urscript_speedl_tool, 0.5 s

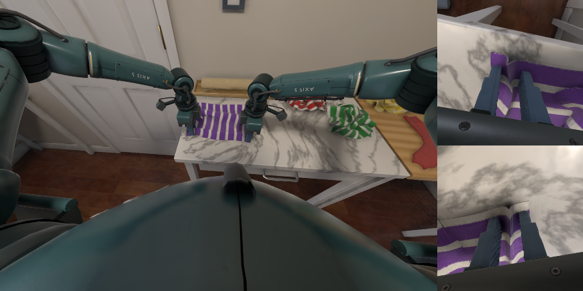R 118 447 366, -1 100 -1, -10 -1 -99, 23. L -108 447 400, 1 100 0, 11 0 99, 22. Base. Head 6 54. Camera 1301, 0 81 58, 100 0 0

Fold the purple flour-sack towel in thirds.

speedl(in_tool([0.001, -0.005, 0.000, 0.00, 0.00, 0.00]), a=5) # right
rq_move(225) # right
speedl(in_tool([-0.001, 0.006, 0.000, 0.00, 0.00, 0.00]), a=5) # left
rq_move(222) # left
set_base([0.000, 0.000, 0.000])
set_head([0.00, 0.00])
